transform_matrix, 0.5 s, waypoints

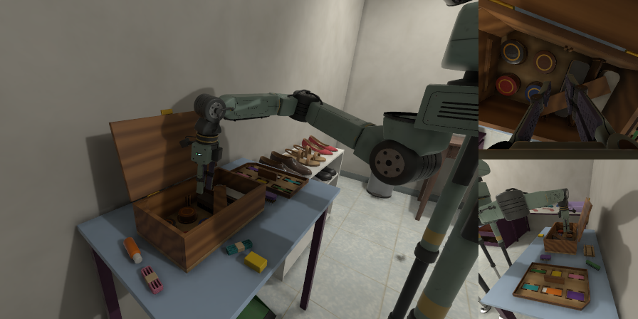R 700 225 120, 10 5 -99, 34 -94 -1, 26. Base. Camera 218 647 456, 58 -73 -36, -77 -63 3
matrix: 0.933 0.345 0.101 0.700 0.342 -0.939 0.045 0.225 0.110 -0.008 -0.994 0.120; gripper: 0.026
base: 0.000 0.000 0.000

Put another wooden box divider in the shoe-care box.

matrix: 0.989 0.040 0.143 0.709 0.039 -0.999 0.010 0.224 0.144 -0.005 -0.990 0.123
